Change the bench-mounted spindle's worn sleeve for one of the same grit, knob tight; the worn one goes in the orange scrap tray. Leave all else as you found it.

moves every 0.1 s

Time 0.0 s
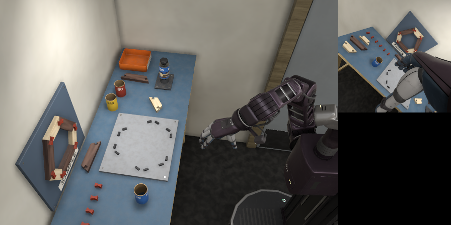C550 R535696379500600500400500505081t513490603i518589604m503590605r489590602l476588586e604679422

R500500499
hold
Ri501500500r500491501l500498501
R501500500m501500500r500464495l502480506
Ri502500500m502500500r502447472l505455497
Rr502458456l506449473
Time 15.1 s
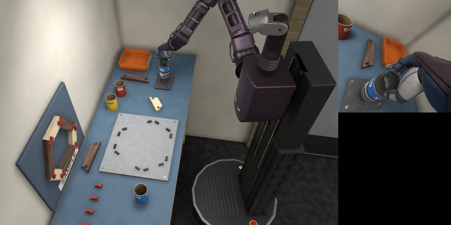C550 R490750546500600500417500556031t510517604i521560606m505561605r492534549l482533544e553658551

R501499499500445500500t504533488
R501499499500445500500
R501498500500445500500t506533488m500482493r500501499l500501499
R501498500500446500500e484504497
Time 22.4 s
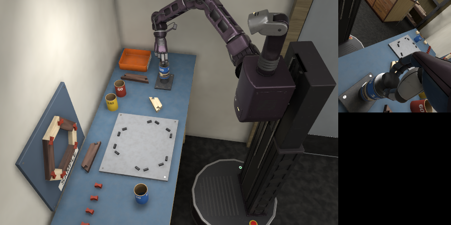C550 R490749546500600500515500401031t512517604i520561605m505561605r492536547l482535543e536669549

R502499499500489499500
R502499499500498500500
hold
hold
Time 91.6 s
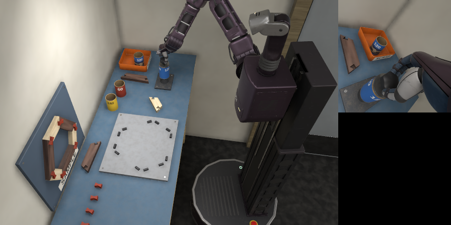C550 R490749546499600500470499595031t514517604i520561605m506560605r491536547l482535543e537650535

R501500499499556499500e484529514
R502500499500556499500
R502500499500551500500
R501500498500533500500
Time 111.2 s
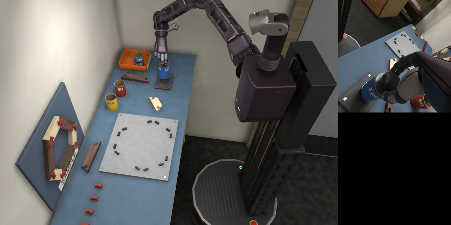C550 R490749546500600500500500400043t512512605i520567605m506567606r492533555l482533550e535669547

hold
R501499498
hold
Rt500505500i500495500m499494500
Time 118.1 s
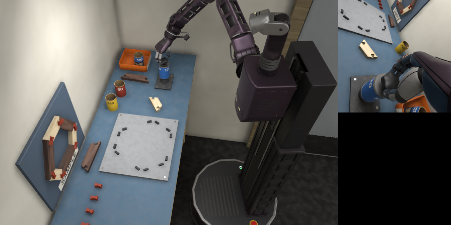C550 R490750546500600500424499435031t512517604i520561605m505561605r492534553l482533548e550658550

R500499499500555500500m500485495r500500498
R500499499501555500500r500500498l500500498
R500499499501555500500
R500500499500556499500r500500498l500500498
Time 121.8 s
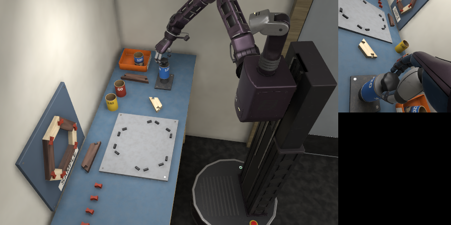C550 R490750545499600501430500428042t513512605i520566605m505566606r492534555l482533549e551659551

R500500500500451500500
R500499499499470499500
hold
R501499498
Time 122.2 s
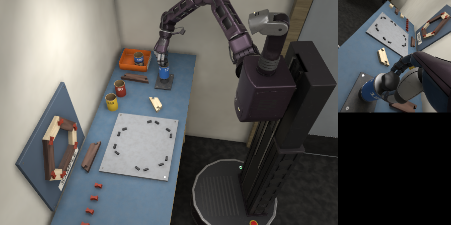C550 R490750546500600500461500408042t513512605i520566605m505566606r492534555l482533550e544665551

hold
hold
hold
R500499499500501500500t500505500i500495500m500495500
R500499498501502500500
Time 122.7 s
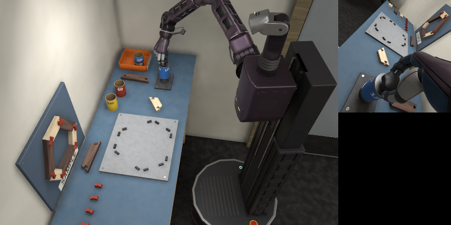C550 R490750546500600500459500409037t513514605i520564605m505564606r492534555l482533550e544664551

R500500498501505500500t500505500i500495500m500494500
R501500499500511500500t500500499i500499500m500499500
R501499499500528500500t501513498i499494499m500494498r500500499
R500499499500546500500t503526493i499488497m500488495r500500497l500500498
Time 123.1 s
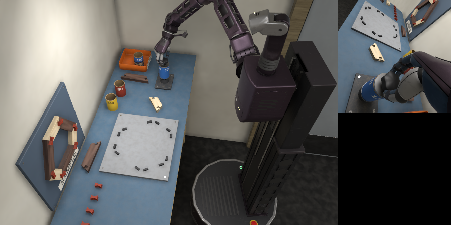C550 R490750546500600500434500425033t512515604i520561605m505562605r492534555l482533550e548662551

R500499499500554501500t505534488i498484495m500484493l501500498
R501499499500555501500m500485494
R500499499500555500500t505534487i498483495m499484494r500500498l501500498
R500499499500556499500t505533488m499483494r500500498
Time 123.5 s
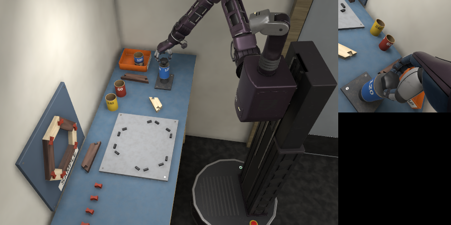C550 R490750546500600500400500499031t512517604i520561605m505561605r492534552l483533547e556656551

R500499498500555500500r500500498l500500498
R500500498501555500500e491512505
R500500499500555500500r500500498l500500498e476508496
R500499498500551500500
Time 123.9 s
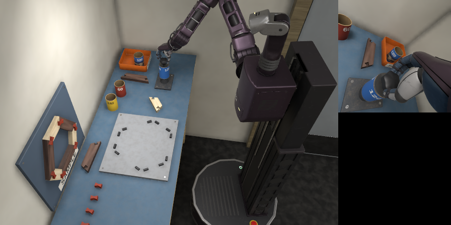C550 R490750546500600499424500565031t512517604i521561605m505561605r492534550l482533545e552660552

R500499498501532500500
R500500498501511500500r500501498l500501499
hold
hold
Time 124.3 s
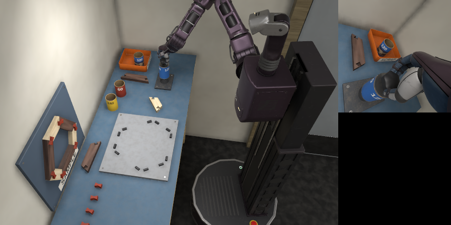C550 R490750546500600500446500584031t512517604i521561605m505561605r492534548l482534544e546660549

R500499499500511500500
R500499499500523500500
R500500499500528500500t506533487i497482495r499501499l500501499e479499487
R499499499500527500500
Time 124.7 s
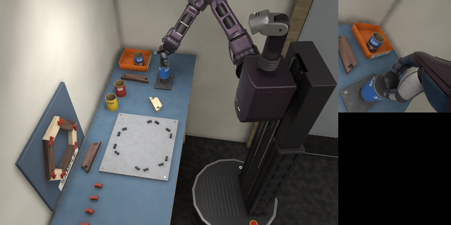C550 R489750546500600500475500597031t510517604i521561605m505562605r492535547l482535543e540660546

R500499499500528500500
R501499499500528500500
R501499499500528500500t511533487m499482493r500501500
R501499499500526500500
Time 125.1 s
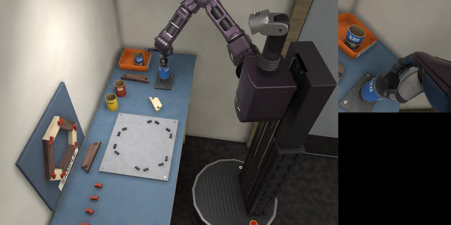C550 R489750546500600500512500599031t510517604i520561605m505562605r491536547l482535543e533661541

R501500499500517500500
Rt513533487
R502499498
hold
R501499499500500500500t516533487m499481493
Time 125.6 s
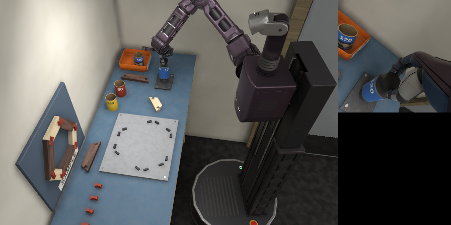C550 R489750546500600500526500597031t507518604i521560605m506562605r491536547l482535543e531662540

hold
Rt517534487
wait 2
Rt512523493i497489497m499487496
Rt503506499i499497499m500497499
Rt500499500i500502500m500501500
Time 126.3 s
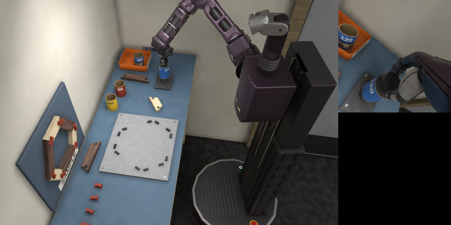C550 R489750546500600500524500597032t507517604i521560605m506563605r491536547l482535543e531662540

Rt500497500i500504500m500503500
Rt502492500i500506500m500506500r500500501l500500501
Rt505481499i500519499m500519499r500499504l500499503
Rt505474498i499525499m500524499r500499503
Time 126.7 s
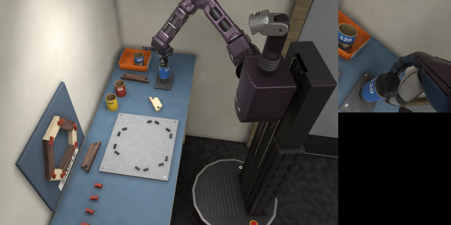C550 R489750546500600500526500597051t508507604i522570605m506572606r491536548l481535544e531662540

Rt504481499m499518500r500499505l501498504
Rt502491499r500500503l500500503
Rt501499500r500501503
R501499499r500500502l500500501
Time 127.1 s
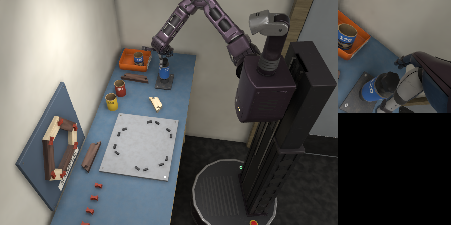C550 R489750546500600500526500597081t512489603i521589604m505590606r491535553l482534548e531662540

Rl500500501
hold
Rr500499501
hold
hold
Rl501499501
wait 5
R501497499500498500500
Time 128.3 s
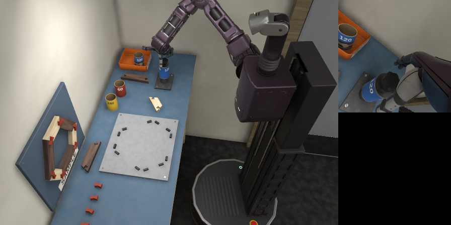C550 R489750546500600500525500597081t513490603i520589604m505590606r492534555l482533550e531662540

R501490499500493500500
R502481499500487500500
R504471498500484500500e521476498
R510464496500483500500e529471497
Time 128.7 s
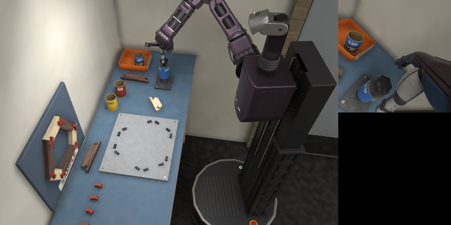C550 R490741546500600500506500600081t513490603i520589604m505590606r492534555l482533550e537656540

R519461493501483500500e540474503
R526463492500483500500e547480508
R528467493500483500500
R524474493500484500500
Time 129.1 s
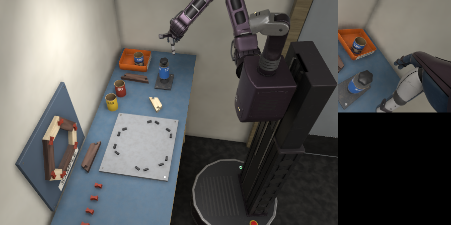C550 R501726543499600500480500598081t513490603i520589604m505590606r492534555l482533550e556646543

R517482494500485499500
R510488496500487499500
hold
R501499498500498500500
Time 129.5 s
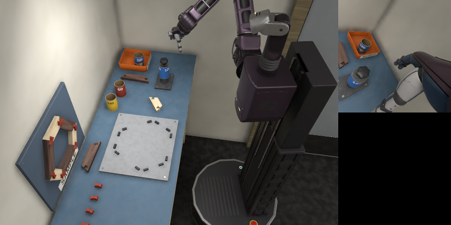C550 R505721542500600500466500594081t513490603i520589604m505590606r492534555l482533550e568645545

R499500498
hold
hold
hold
